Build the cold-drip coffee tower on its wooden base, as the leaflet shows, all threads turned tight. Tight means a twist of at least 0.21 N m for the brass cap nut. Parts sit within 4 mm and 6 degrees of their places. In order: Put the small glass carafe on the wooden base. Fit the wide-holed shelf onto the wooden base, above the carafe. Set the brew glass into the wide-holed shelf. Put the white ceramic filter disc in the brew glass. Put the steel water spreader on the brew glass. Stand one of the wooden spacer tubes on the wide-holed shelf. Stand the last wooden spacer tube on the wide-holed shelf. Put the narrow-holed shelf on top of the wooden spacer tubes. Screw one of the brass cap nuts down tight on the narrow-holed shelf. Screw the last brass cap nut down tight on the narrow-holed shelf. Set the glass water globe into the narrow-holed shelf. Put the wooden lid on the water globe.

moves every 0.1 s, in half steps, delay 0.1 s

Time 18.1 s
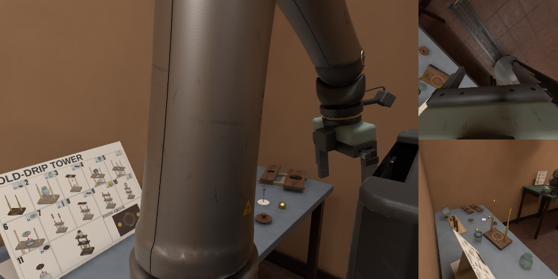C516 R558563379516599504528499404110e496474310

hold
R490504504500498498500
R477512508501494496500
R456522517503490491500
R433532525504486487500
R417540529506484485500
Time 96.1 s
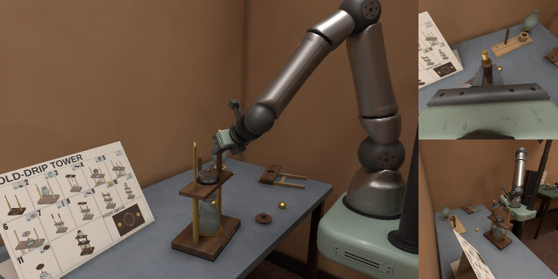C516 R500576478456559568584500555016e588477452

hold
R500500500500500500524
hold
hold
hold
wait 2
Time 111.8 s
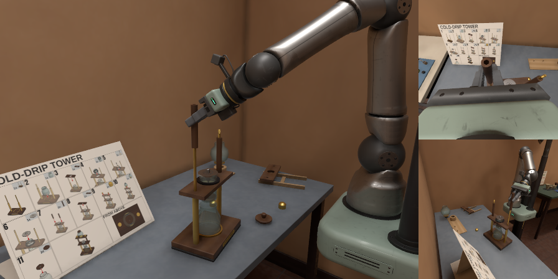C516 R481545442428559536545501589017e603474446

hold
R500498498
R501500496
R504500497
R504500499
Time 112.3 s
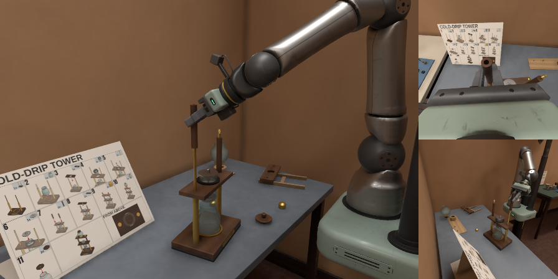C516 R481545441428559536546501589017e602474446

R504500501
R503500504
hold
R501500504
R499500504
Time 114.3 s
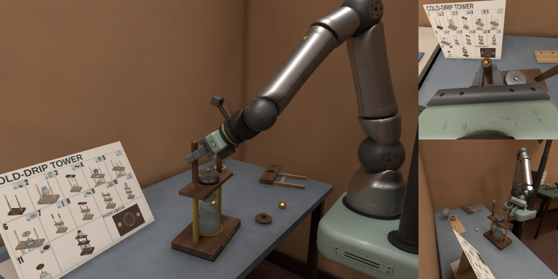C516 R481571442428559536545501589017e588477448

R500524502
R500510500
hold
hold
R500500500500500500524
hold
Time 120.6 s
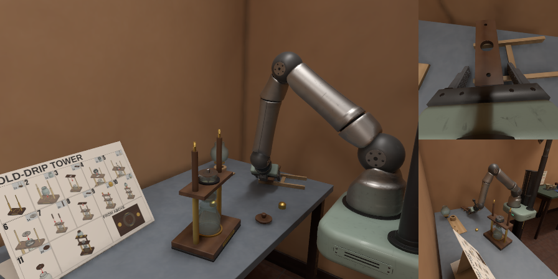C516 R561635565530563572592500461087e558512500

hold
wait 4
R500500500500500500460
hold
hold
hold
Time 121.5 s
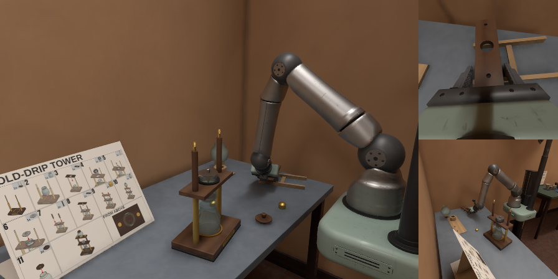C516 R562635565530563572592500462059e558512501

hold
hold
R500490500
R500474500
R500452498
R497428496
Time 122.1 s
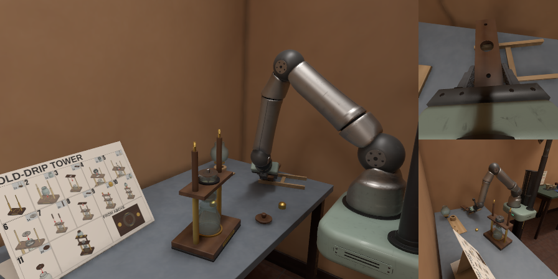C516 R561631565530563572592500462060e559510499

R495412493502502500500
R490402489
R486398486500504500500
R486396486
R486398486500502500500
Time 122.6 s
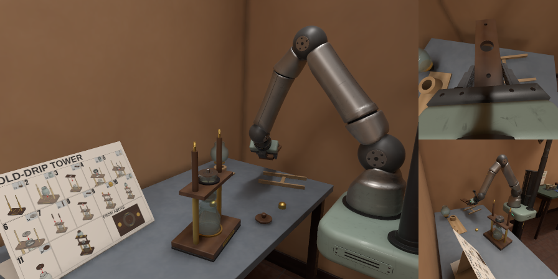C516 R559606563531563571591500460060e571493487

R486396486500504498500
R486396486
R486398486500502500500
R485398484502504500500
R486396486502504500500
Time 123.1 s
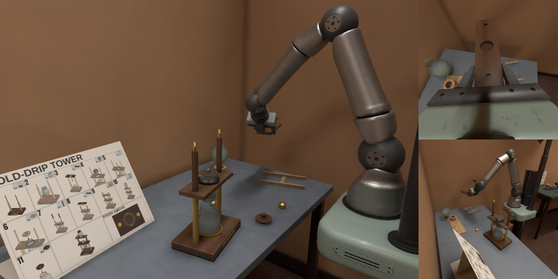C516 R555577558533563570590500457060e585481473

R486400486
R488406488500502500500
R490424489
R493448493500502500500
R495472497
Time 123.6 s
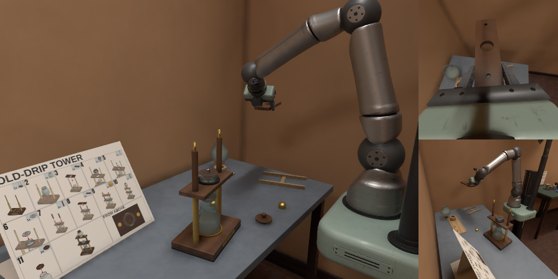C516 R552553555534564569589500455060e595476464

R498488500
hold
hold
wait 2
B500501500
B500505500
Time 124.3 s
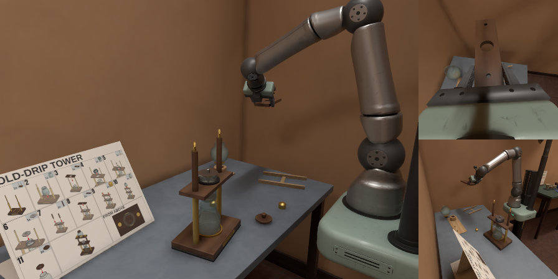C516 R552550554535564569589500455060e596476463

B500511500
R498500498502500500500 B501519500
B501527500
B500535500
R502498498 B501542500
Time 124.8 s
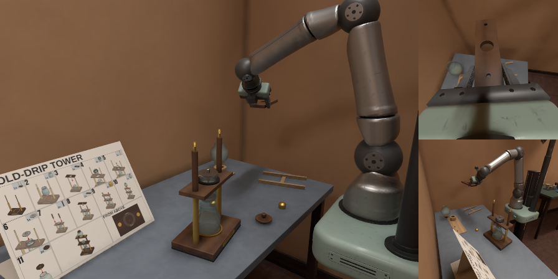C516 R545550547535563569589500455060e591476457

B501548500
B501553499
B501558499
B501562500
B502565500
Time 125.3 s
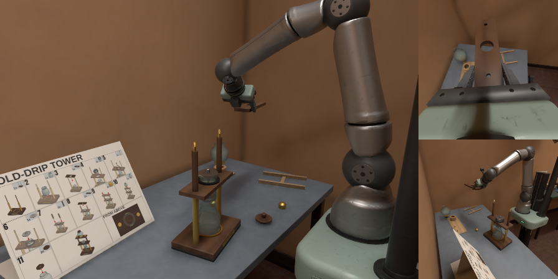C516 R527550525535563569589500455060e574476436

B501568500
B501569500
B502569500
B501569499
B501568499
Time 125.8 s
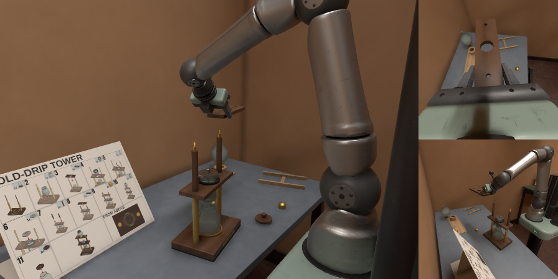C516 R502551496535563569589500455060e549476407

B502565500
B501562500
B500558500
B501553500
B501547500
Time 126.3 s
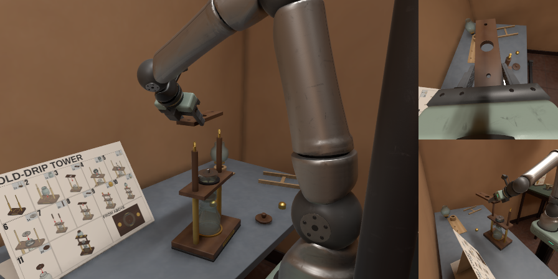C516 R480550469535563569589500455060e526476380

B501541499
B501535499
B500527500
B500519500
B500512500
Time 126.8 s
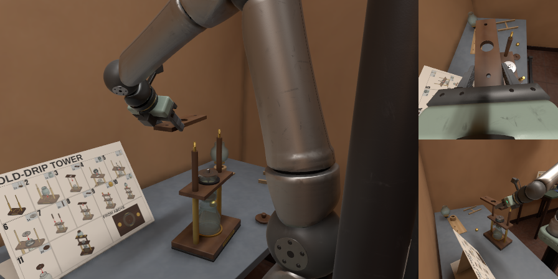C516 R467550454535563569589500455060e512476363

hold
hold
hold
hold
hold
hold
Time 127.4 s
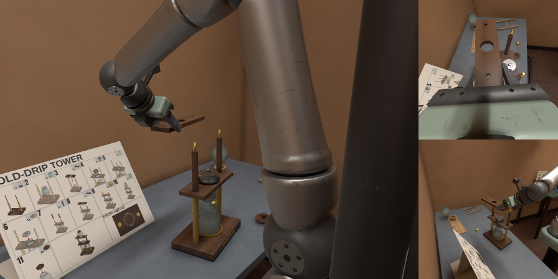C516 R466550453535563569589500455060e510476361

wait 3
R515500494
R536502486
R559502477
R574504470
R572506471500500500500
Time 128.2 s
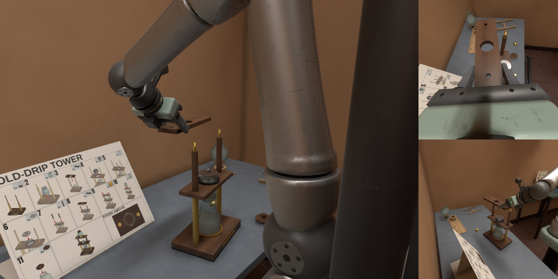C516 R473551450535563569589500455060e516475357

R559508475
R536516484
R517524493
R504526499
R500520500
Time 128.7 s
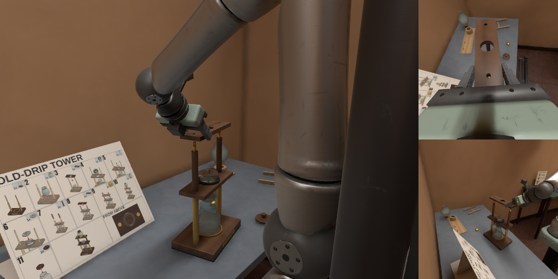C516 R487555444535563569589501455060e525473350

R500512500
hold
hold
hold
R498504500500498500500
R498510500
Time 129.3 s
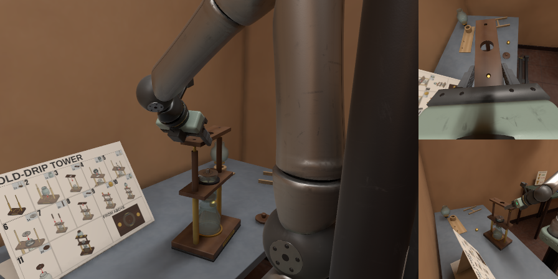C516 R487558445535563569589500455060e523474352

R500514500
R500514500
hold
hold
hold
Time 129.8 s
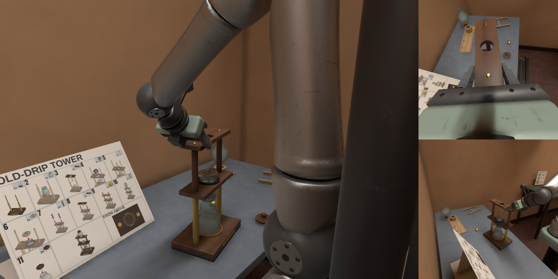C516 R487560445535562570590500455060e522474353

R500506500
R500510500
R500512500
R500510500
R500508500
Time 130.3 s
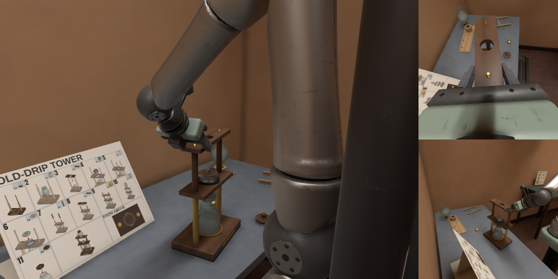C516 R487562445535562570590500456060e521474353

hold
hold
hold
R500486500
R500470500
R500458500
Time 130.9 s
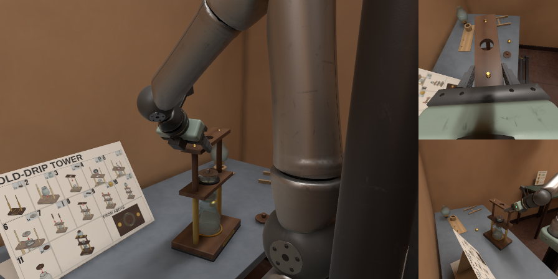C516 R487562445534563569590500455060e522474353

R498454500
R492458503
R483468507
R462484516
R441494523
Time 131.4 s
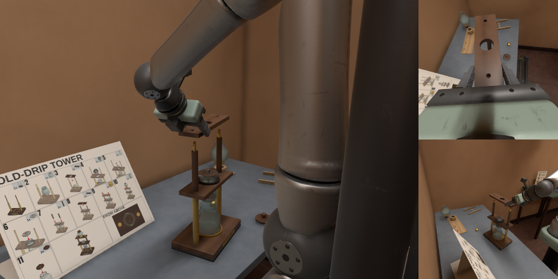C516 R485551445534564569590500455060e525473350

R430500529502502500500
R431500527
R447500520
R466500513
R485500506
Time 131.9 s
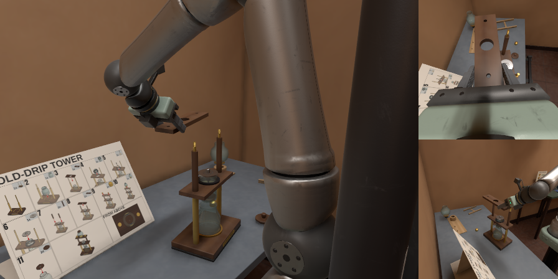C516 R468550452535563569589500454060e512476360

R494498503
R500498500
hold
hold
hold
hold
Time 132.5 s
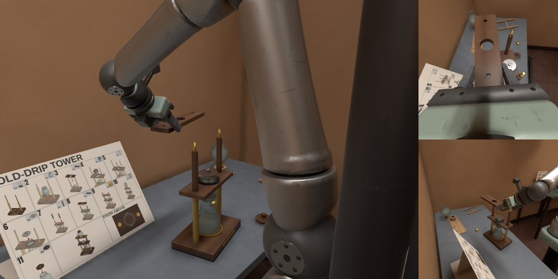C516 R466550453535563569589501455060e511476361

R515502494498500500500
R536502486
R561502476496500503500
R574506470494500503500
R572508471494500503500
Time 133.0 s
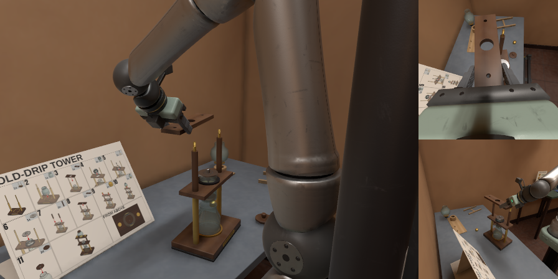C516 R476551449534565568589501455060e516475357

R559510477494500503500
R536518486
R515524494
R502524498
R502520498
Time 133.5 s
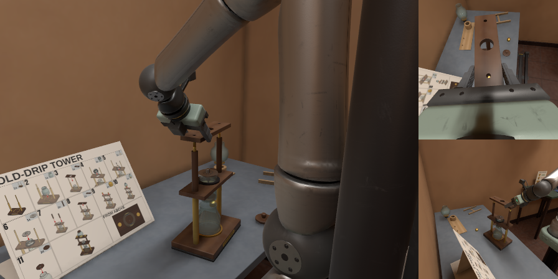C516 R487556445533568566589501455060e525473350

R500512500
hold
hold
hold
R500504500
R500510502
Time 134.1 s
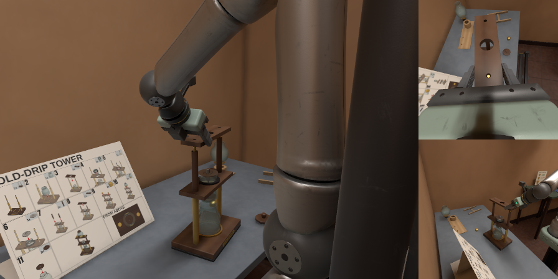C516 R487558444533568566589501455060e524473351

R500514502
R500514500
R500508498
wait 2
R500506500
R498506500
hold
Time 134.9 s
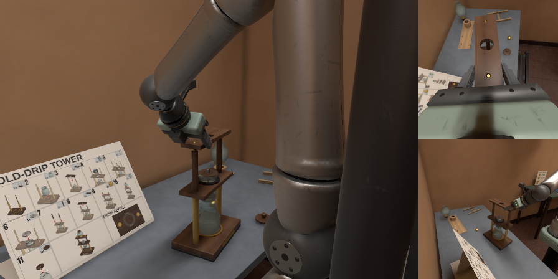C516 R487560445533568566589501455060e523474352

R498504498
hold
R499504496
R502500498
R504500499
R502500502
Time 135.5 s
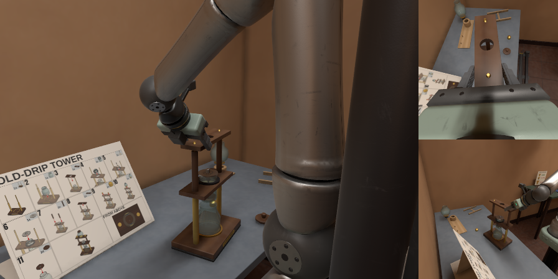C516 R487561444533568566589501455060e523474352

R503498504
R501498504
hold
R498500502
hold
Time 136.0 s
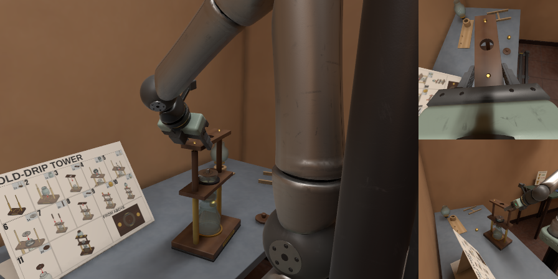C516 R487561445533568565589501455060e523474352

R498502500
R500504500
hold
hold
R500500500
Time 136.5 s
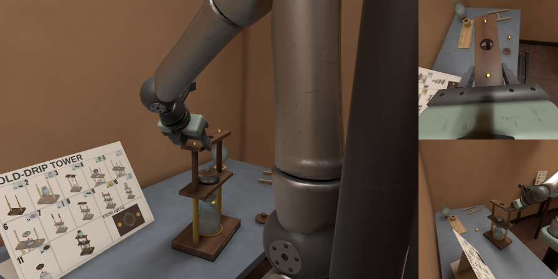C516 R487561445533568566589501455060e523474352

hold
R500502500
R500508500
R500512500
R500508500
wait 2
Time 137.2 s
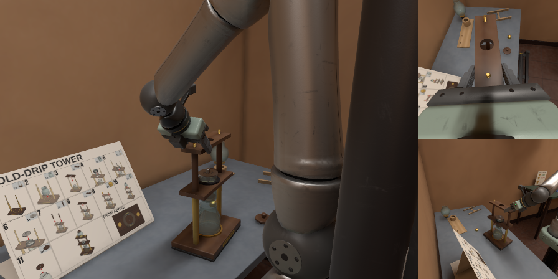C516 R487563445533568566589501455060e522474353

R500500500500500500520
hold
hold
hold
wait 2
R495490491
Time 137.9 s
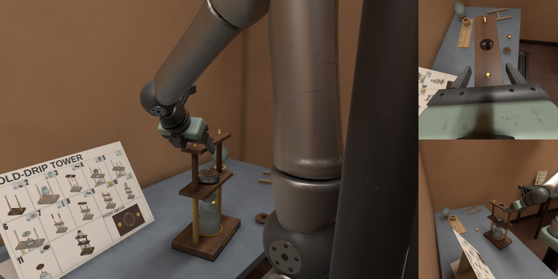C516 R487563445533568566589501455080e522474353

R491478481
R486462472
R481452467500500500482
R483442468
R488440478500500500478
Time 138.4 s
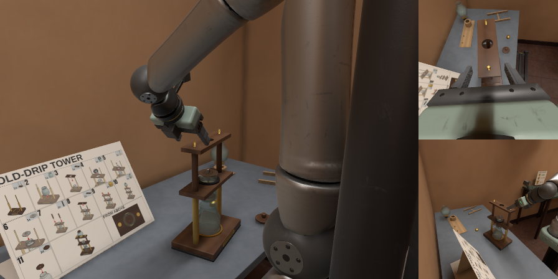C516 R483554438533568566589501455062e526473349

R494452489
R497468496
R500484500
hold
hold
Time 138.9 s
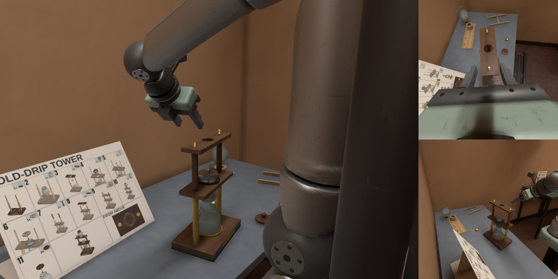C516 R482544436532568566589501455052e530473345

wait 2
B500499500
B500494500
B500484500
B500472500
B499461500
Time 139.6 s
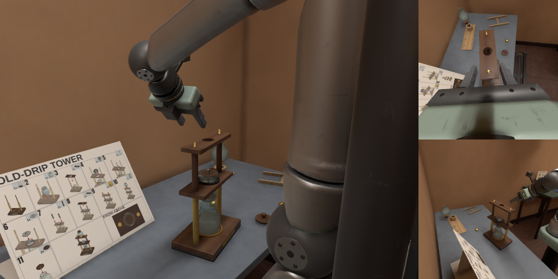C516 R485544439533568566589501455052e532473347

B499452499
B500446499
B499441500
B499437500
B499435499
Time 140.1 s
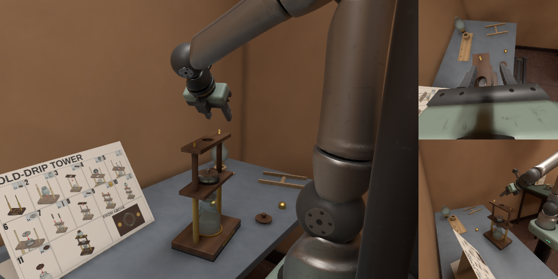C516 R504544461533568566589501455052e550473368

B499437499
B499440500
B499445500
B500451500
B500460500
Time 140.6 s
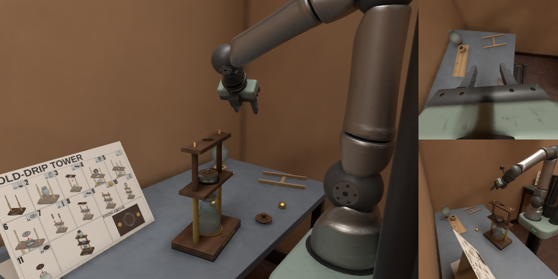C516 R526544487533568566589501455052e572473394

B499470499
B499481499
hold
hold
hold
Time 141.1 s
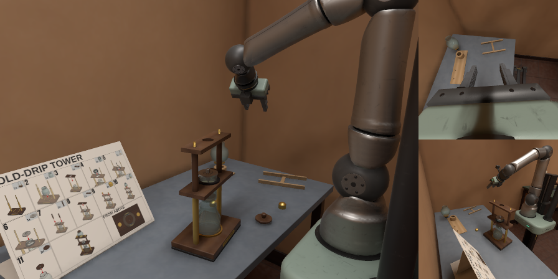C516 R534544496533568566589501455052e581473405

hold
hold
hold
R498516510496498503500
R491534522490494504500
R485556535485488506500
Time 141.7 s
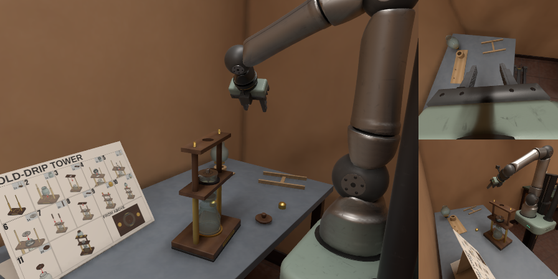C516 R533546497532569565589501455052e580473406

R480576544481484509500
R475590546475482510500
R470596543473480510500
R467598535473480510500
R464600530471480509500
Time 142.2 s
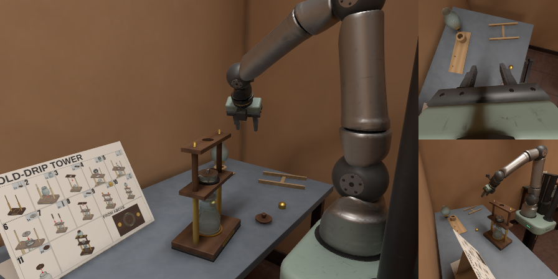C516 R527567508518583553595500469052e569474417

R459600521471480509500
R455600511471480507500
R454598501471478507500
R451598496470478505500
R449596488472480502500
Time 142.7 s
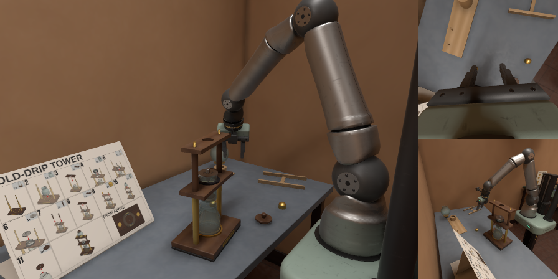C516 R516595513504595530599500487052e555482438

R446594480472480502500
R449586473474482502500
R453576473478484499500
R464556477484488499500
R479534485488494500500
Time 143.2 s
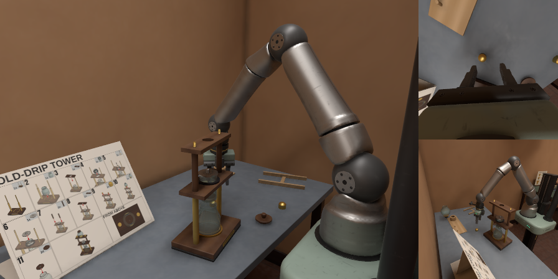C516 R502620507500600506600500505052e546496459

R491514493
R498504498
hold
hold
hold
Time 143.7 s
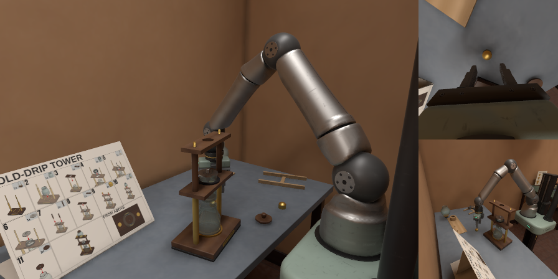C516 R499624505500600500600500508052e544500462

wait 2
R499516504
R497532509500498500500
R496550513
R497560517
R498552512
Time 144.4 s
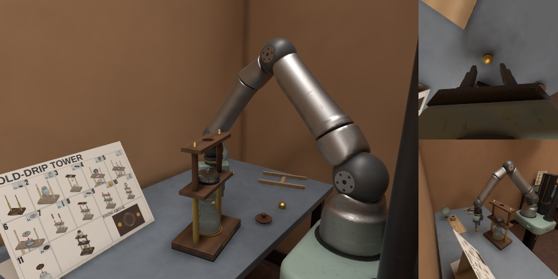C516 R498631507500600500600500509052e542504466

R499534508
R501516504
hold
hold
hold
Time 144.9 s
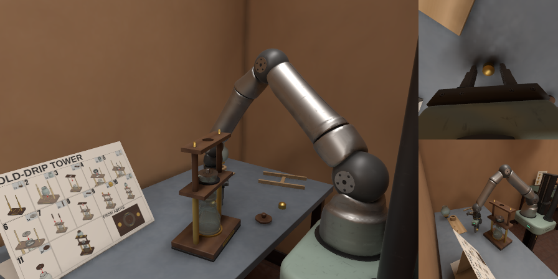C516 R498639509500600500600500509052e539510470

hold
hold
hold
R500500500500500500463
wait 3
R500492500
R500476500
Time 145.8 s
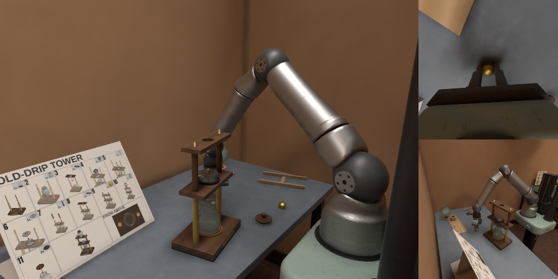C516 R498639509500600500600500509027e539510470

R500450498
R499426496500502500500
R501408492500504500500
R500402488498506500500
R500398486498506500500
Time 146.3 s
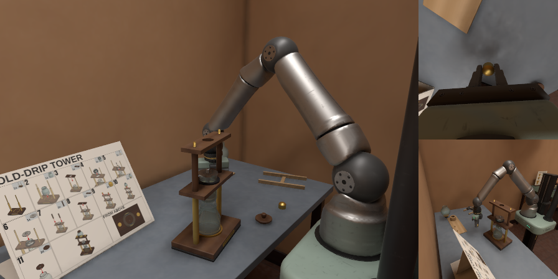C516 R498623508500600501600500508027e545500464

R498398486500506500500e524454446
R498398486500508500500e520458446
R498396486500508500500
R500398486500508500500
R499400482500508500500
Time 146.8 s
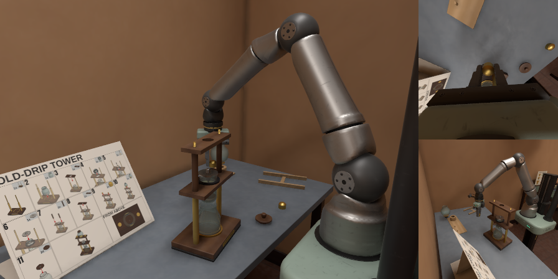C516 R498595504500600500600500501027e552488450

R499400478498510498500
R497400470498514498500
R496406460500518500500
R496412450500524500500
R495422440500530500500
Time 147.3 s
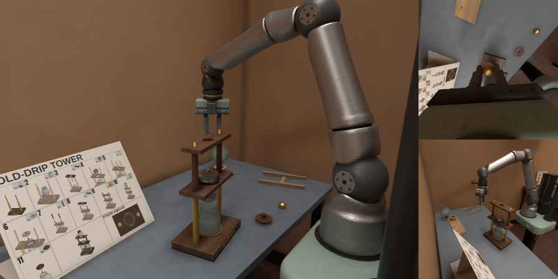C516 R497567496500600500599500488027e559480436

R495436432500532500500
R495452426498534500500
R495466426498534500500
R495480430500534498500
R494490434500532498500
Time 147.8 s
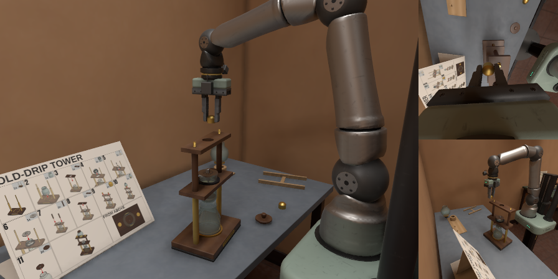C516 R496551478499600500591501458027e566475421

R496496446498526500500
R498498464498518500500
R499500480500510500500
hold
hold
